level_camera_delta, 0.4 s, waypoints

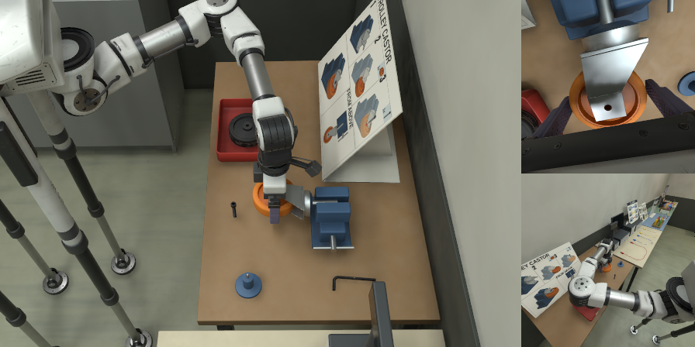R 4 1063 699, -1 100 0, 0 0 -100, 110. Camera 1150, -2 81 58, 100 3 0

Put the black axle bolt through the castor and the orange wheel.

R405499501
